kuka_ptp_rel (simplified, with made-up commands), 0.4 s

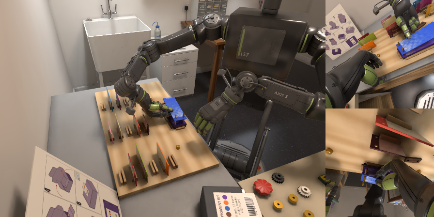R joints 56 53 -60 75 110 -108 87, 396 -256 75, -55 81 -18, -12 -29 -95, 0, tips 15 39 124, 24 52 126, 7 55 125, -10 43 56, -22 42 51. L joints 68 18 -78 107 48 -70 52, 430 -89 88, -9 -11 -99, -80 61 0, 35, tips 15 -22 125, 21 -71 125, 4 -72 126, -12 -73 122, -27 -75 109. Torso joints 388. Base. Camera 1046 66 618, -71 -39 -59, -48 88 0

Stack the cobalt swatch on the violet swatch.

R: GRIP(15.5)
R: SET_thumb({thumb_x -0.7, thumb_y -9.0, thumb_z 0.4})
R: SET_index({index_x 0.4, index_y 10.8, index_z 0.6})
R: SET_middle({middle_x 0.2, middle_y 7.4, middle_z 0.4})
R: SET_ring({ring_x 0.1, ring_y -0.7, ring_z 3.6})
R: SET_little({little_x -0.4, little_y -1.0, little_z 3.1})
L: GRIP(35.1)
